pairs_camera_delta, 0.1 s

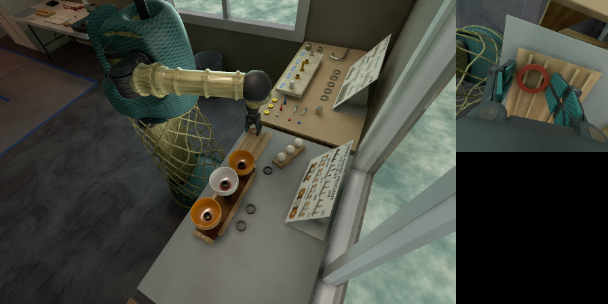R 166 -145 1493, 10 59 80, 86 35 -36, 67. Base. Camera 1144, -10 -60 -80

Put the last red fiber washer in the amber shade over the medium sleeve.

position x=+0 y=+0 z=+0 rotation rx=+0.0 ry=+0.0 rz=+0.0 grip=-21 | base forward=+0 left=+0 turn_left=+0.0
